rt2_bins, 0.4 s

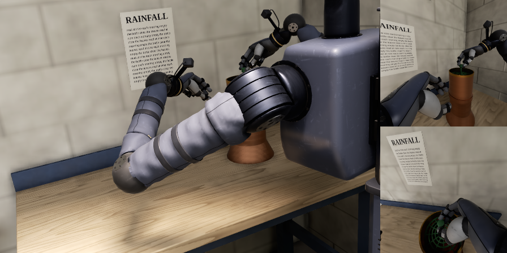R 590 -183 1056, 16 64 -75, 97 -23 1, 13, tips 15 33 124, 23 61 125, 6 61 125, -10 43 56, -22 42 51. L 540 27 1012, -8 -73 -68, -78 47 -41, 24, tips 15 -27 124, 24 -66 126, 7 -66 125, -10 -40 67, -21 -39 59. Base. Camera -479 705 1294, 82 -48 -30, -53 -84 -12

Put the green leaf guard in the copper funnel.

0 128 129 118 124 129 128 255 128 128 128 128 128 128 128 128 128 128 128 128 128 128 128 128 128 128 128 128 128 189 128 128 128 128 128 128 128 128 128 128 128 128 128 128 128 128 128 128
